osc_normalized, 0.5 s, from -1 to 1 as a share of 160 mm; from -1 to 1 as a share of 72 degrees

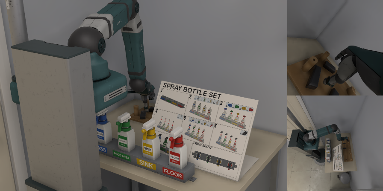R 635 176 72, 29 7 -96, 92 27 29, 50, tips 15 2 124, 15 91 126, 6 44 74. Base. Camera -919 -945 889, 74 55 -38, 58 -81 -4

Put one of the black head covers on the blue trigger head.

[-0.154, 0.105, 0.008, -0.121, 0.175, 0.098, -0.04, 0.000, 0.000, 0.000, 0.000, 0.000, 0.000, 0.000, 0.000, 0.000, 0.000, 0.000, 0.000]
